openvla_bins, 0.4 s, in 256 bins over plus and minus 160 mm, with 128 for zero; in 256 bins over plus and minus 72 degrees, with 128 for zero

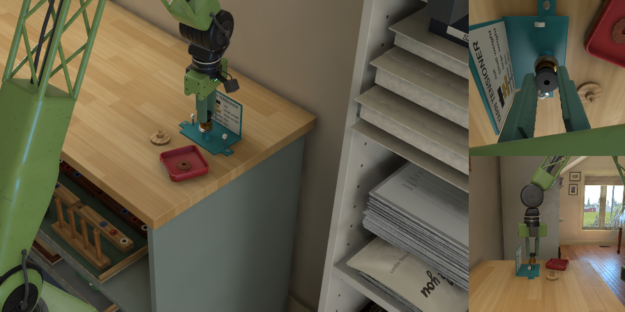R -65 -88 1798, -3 78 63, -50 53 -68, 25. Camera 1130, 3 -77 -63

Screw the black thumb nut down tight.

128 128 128 126 176 167 36
